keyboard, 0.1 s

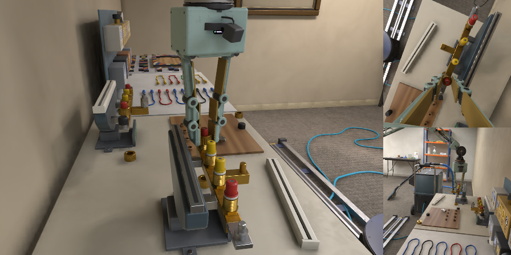R 29 232 528, 0 100 0, -91 0 -40, 30. Base. Camera 379, 0 39 92, 100 -1 0

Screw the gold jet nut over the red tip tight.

> e9 x8
